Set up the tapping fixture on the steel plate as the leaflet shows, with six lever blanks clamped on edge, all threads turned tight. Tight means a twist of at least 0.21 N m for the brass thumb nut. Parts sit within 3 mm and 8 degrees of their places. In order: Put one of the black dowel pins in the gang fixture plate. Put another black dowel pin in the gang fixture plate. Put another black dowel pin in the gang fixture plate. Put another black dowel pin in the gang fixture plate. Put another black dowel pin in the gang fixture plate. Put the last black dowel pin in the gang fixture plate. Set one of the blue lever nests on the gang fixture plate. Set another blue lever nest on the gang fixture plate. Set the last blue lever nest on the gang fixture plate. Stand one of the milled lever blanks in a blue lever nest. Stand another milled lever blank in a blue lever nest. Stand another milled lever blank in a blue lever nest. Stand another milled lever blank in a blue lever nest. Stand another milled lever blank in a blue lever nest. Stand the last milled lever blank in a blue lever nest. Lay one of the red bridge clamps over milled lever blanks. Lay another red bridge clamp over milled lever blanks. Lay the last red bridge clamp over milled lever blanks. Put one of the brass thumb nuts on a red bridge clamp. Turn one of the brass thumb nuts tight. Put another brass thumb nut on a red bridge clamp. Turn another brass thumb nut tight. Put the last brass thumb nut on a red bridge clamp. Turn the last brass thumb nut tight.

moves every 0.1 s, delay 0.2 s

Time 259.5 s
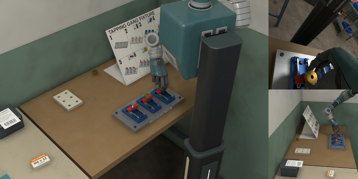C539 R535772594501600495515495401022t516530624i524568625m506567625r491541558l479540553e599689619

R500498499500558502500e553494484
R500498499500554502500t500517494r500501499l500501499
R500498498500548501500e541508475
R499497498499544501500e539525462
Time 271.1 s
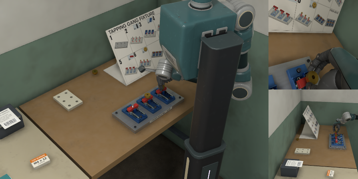C539 R534773592500600505515495599020t513532623i524566625m505569625r491540559l479540553e611735545

R500500499500508499500r499501499l500501499
R500500499500508500500
R500500499500508500500t507532485m501482492r499501499
R500500499500508500500e491501499
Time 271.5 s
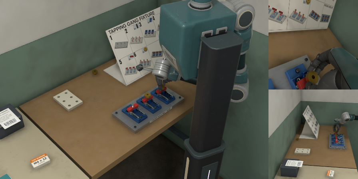C539 R534773592501600505526495596020t514532623i524566625m505568625r490541557l479541552e607736543

R500500499500508500500t507531486i497485495m500482493r500502499
R500500499500508500500t507530487m499483493
R500500499500508500500
R500500499500508500500
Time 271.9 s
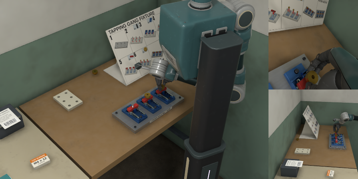C539 R534773592502600505536495593020t514532623i524566625m506569625r490542556l478542551e604736542

R500500499500509500500t507529487i498486495
R500500499500508500500
hold
hold
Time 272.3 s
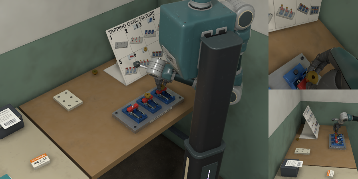C539 R533773592502600505546495589020t513532623i524566625m505569625r490543556l478542551e600736540

R501500499500504500500t509529487
R501500499500507500500
R500500499500508500500
R500500499500508500500
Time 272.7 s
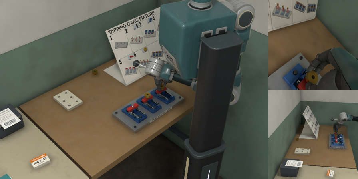C539 R533773592502600505550495587020t513532623i524566625m505568625r490543556l478542551e598736540

R500500499500508500500
R501500499500509500500t510530487
R501500498500509499500
R501500497500508499500
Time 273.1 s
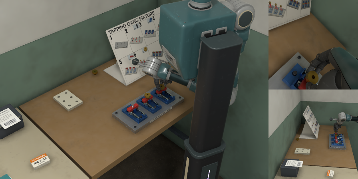C539 R533773592502600504559495581020t514532623i524565625m505569625r490543556l478542551e594737538

R502500497500508500500t502528487i497487496m500481492
R502500497500508500500e493500500
R502500497500509500500
R502500497500508500500e494500505
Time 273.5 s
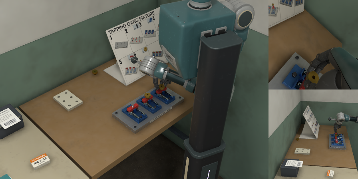C539 R533772592503600504567495574018t520533623i524564624m506569625r490543556l478542551e590736537

Rt502528488i497488496m499481492
hold
hold
R502497496t501514495i499494498m500490497
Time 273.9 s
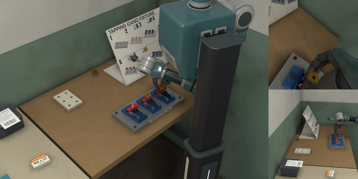C539 R533772593503600504573495568018t518533623i524564624m506569625r490543556l478542551e588736539

R502494496t501500500i501500500m501500500
R502491496t501499500i500501500m500501500
R502489497500502500500t500499500i499501500m500501500e495499496
R500492498500501500500t500499499i499501499m500502499e494499495
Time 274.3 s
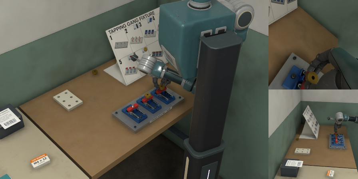C539 R533772592503600504573495568022t518531624i525566625m506570626r490543556l478542551e588737539

R499496500t499496500i500503500m500504500r500499501l500500501e495499497
Rt498491501i500506501m500505500r500498504l500500503
R499499500t498492501i500505501m500503500l500499503
Rm501500500r500498506l501498505
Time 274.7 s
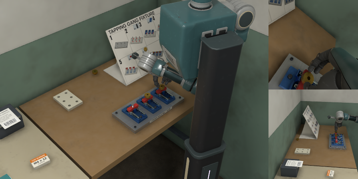C539 R534769592504600504574495567027t518528623i524568625m506573625r490543556l478542551e587736537

Rt498497500i500502500m500498500r500500504l500499503
R500500499500498500500t499500500i500499500m500497500r500500502l500500503
R500503498500489500500t499500500i500499500r500500502l500500502
R500506498500479499500r500500502
